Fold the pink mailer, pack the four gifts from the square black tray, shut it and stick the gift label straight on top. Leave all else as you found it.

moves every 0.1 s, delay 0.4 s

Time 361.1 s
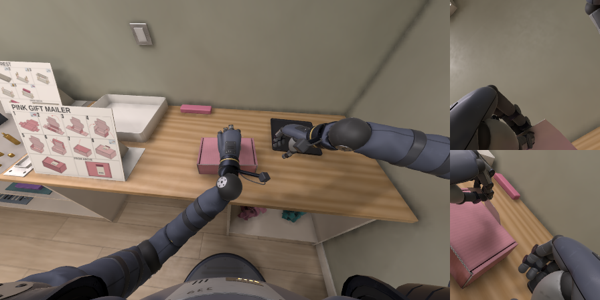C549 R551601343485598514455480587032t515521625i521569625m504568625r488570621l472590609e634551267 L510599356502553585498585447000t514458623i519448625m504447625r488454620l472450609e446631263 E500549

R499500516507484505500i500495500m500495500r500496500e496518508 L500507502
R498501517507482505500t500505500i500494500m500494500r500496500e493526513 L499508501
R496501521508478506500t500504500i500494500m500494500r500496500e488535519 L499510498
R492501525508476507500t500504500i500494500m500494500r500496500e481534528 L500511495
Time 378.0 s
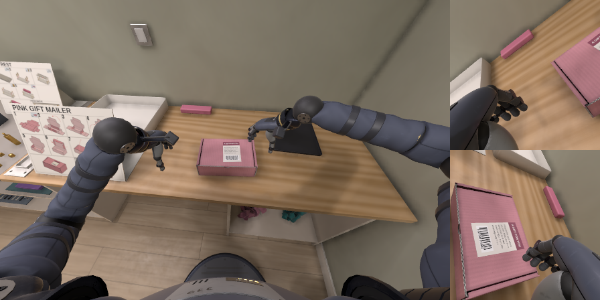C549 R539606349501600500436500577077t515501625i521593626m504593625r488594622l473593608e623555286 L450601332500600500500500400078t515500624i521407625m504407625r488406622l473408608e396604278 E500549

R516496481499525499500
R510498489499515499500l499503499
hold
hold
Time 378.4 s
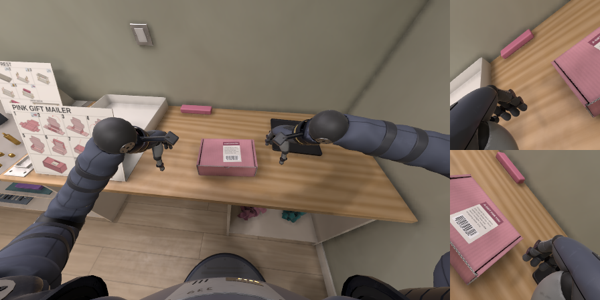C549 R549602337499600501482499598078t515501625i521593626m504593625r488594622l473592608e628554279 L450601332500600500500500400078t515500624i521407625m504407625r488406622l473408608e396604278 E500549

hold
hold
hold
hold
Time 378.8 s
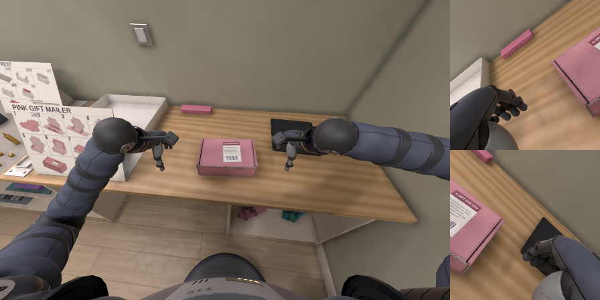C549 R552601333500600501500499600078t515501625i521593626m504593625r488594622l472594607e629554279 L450601332500600500500500400078t515500624i521407625m504407625r488406622l473408608e396604278 E500549

hold
hold
hold
hold
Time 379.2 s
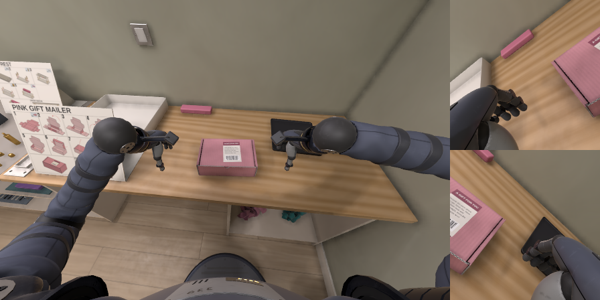C549 R552601333500600500500500600078t515501625i521593626m504593625r488594622l472595607e629554279 L450601332500600500500500400078t515500624i521407625m504407625r488406622l473408608e396604278 E500549

hold
hold
hold
hold
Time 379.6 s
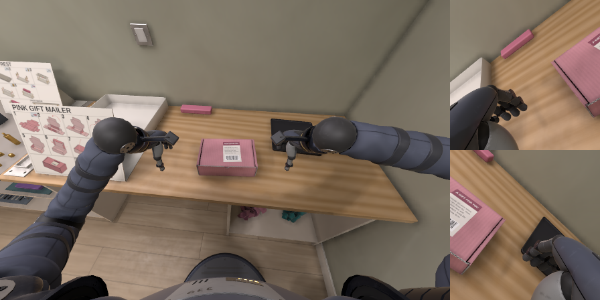C549 R552601333500600500500500600078t515501625i521593626m504593625r488594622l472595607e629554279 L450601332500600500500500400078t515500624i521407625m504407625r488406622l473408608e396604278 E500549

done
